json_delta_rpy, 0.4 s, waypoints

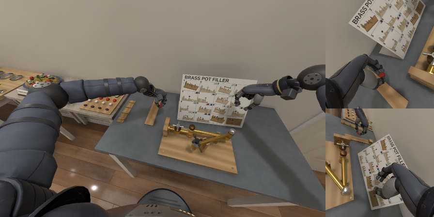R 540 -301 242, 0 0 -100, 70 71 0, 22, tips 15 29 124, 23 66 126, 7 65 125, -10 40 66, -22 39 60. L 594 101 129, 0 0 -100, -81 58 0, 12, tips 16 -33 124, 24 -59 125, 6 -60 125, -10 -43 56, -22 -42 51. Base. Camera 129 12 609, 67 11 -73, 16 -99 0

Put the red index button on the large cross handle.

{"right": {"position": {"x": 0.0, "y": 0.1, "z": 0.1}, "thumb": {"thumb_x": 0.0, "thumb_y": -0.4, "thumb_z": -0.1}, "index": {"index_x": 0.0, "index_y": 0.3, "index_z": 0.0}, "middle": {"middle_x": 0.2, "middle_y": 0.5, "middle_z": 0.3}, "ring": {"ring_x": 0.0, "ring_y": -0.1, "ring_z": 0.0}, "little": {"little_x": 0.1, "little_y": 0.1, "little_z": 0.0}}, "left": {"position": {"x": -77.1, "y": -84.5, "z": 10.0}, "rotation": {"roll": -0.3, "pitch": 0.3, "yaw": -9.8}, "grip": 0.00, "thumb": {"thumb_x": 1.2, "thumb_y": -14.0, "thumb_z": -4.7}, "index": {"index_x": -1.2, "index_y": 7.0, "index_z": -2.0}, "middle": {"middle_x": -0.2, "middle_y": 6.8, "middle_z": -2.8}, "ring": {"ring_x": -0.1, "ring_y": 0.2, "ring_z": 0.2}, "little": {"little_x": 0.3, "little_y": 0.0, "little_z": -0.1}}}
